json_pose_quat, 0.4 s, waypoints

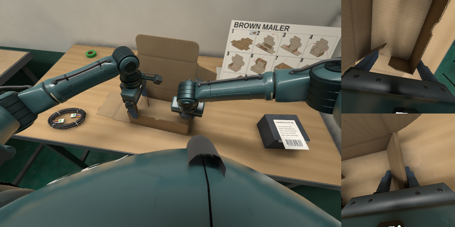R 482 4 32, 35 -4 -94, -9 -100 1, 38. L 467 195 77, 5 -2 -100, -100 7 -5, 102. Base. Head 9 54. Camera 98 11 555, 58 10 -81, 16 -99 0
{"right": {"position": [0.482, 0.004, 0.032], "rotation": [0.010, 0.983, -0.042, 0.177], "gripper": 0.038}, "left": {"position": [0.467, 0.195, 0.077], "rotation": [0.013, -0.682, 0.731, -0.023], "gripper": 0.102}, "base": [0.000, 0.000, 0.000], "head": [0.162, 0.944]}

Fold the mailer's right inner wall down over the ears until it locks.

{"right": {"position": [0.482, -0.004, 0.027], "rotation": [0.011, 0.982, -0.043, 0.186], "gripper": 0.000}, "left": {"position": [0.463, 0.197, 0.062], "rotation": [-0.005, -0.683, 0.731, 0.005], "gripper": 0.101}}
